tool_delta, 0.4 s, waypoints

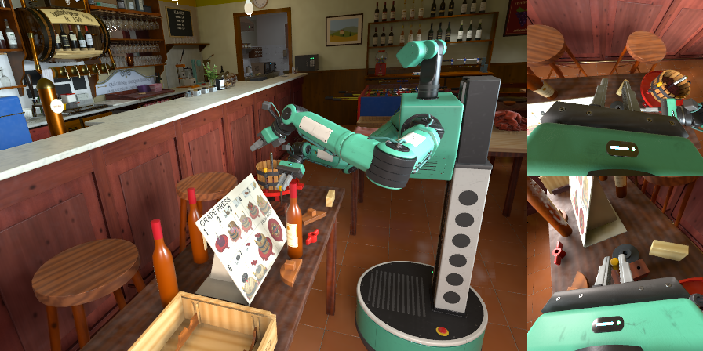R 42 536 1296, -49 56 -67, -81 -2 58, 15. L -45 322 1179, -66 57 49, 59 -1 81, 28. Base. Camera 665, -2 35 94, 100 6 0

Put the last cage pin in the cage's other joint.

R556516441500500500485 L500500500 B500500500
